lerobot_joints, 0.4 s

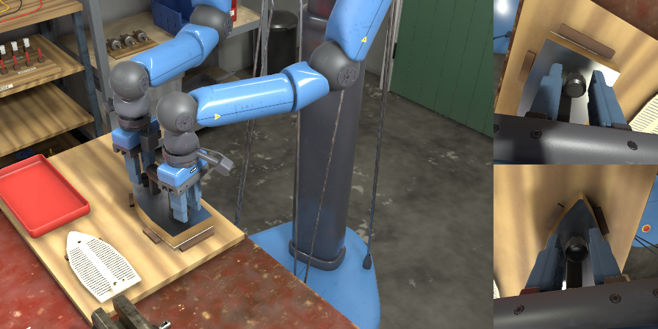R joints -6 -3 100 0 -97 -83, 419 -178 867, 0 0 -100, -100 2 0, 32. L joints -32 15 78 0 -93 -59, 460 -23 865, 0 0 -100, 100 -1 0, 32. Torso joints 785. Base. Camera 1129 570 1623, -67 -45 -59, -55 84 -1
{"right_j1.pos": -6.4, "right_j2.pos": -2.6, "right_j3.pos": 100.1, "right_j4.pos": -0.1, "right_j5.pos": -97.3, "right_j6.pos": -82.6, "right_grip.pos": 34, "left_j1.pos": -32.1, "left_j2.pos": 15.1, "left_j3.pos": 77.9, "left_j4.pos": -0.1, "left_j5.pos": -93.3, "left_j6.pos": -58.5, "left_grip.pos": 34, "t1.pos": 784.8, "forward.pos": 0.0, "left.pos": 0.0, "turn_left.pos": 0.0}

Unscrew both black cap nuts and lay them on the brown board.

{"right_j1.pos": -7.2, "right_j2.pos": -3.5, "right_j3.pos": 101.2, "right_j4.pos": -0.2, "right_j5.pos": -97.6, "right_j6.pos": -32.7, "right_grip.pos": 34, "left_j1.pos": -32.1, "left_j2.pos": 16.4, "left_j3.pos": 76.2, "left_j4.pos": -0.2, "left_j5.pos": -92.7, "left_j6.pos": -108.2, "left_grip.pos": 34, "t1.pos": 784.9, "forward.pos": 0.1, "left.pos": -0.2, "turn_left.pos": 0.0}
